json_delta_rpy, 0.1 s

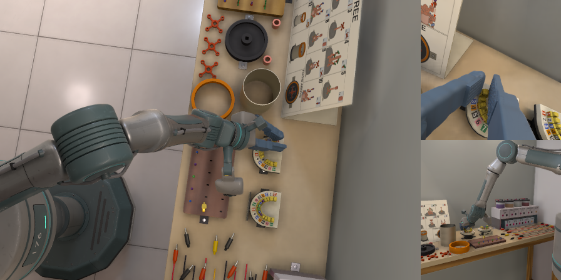R 734 307 74, 81 2 -59, 11 -99 12, 11. Base. Camera 559 135 1301, 0 13 -99, 99 13 1

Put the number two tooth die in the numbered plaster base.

{"arm": {"position": {"x": 0.2, "y": 0.0, "z": -1.6}, "grip": 0.10}}
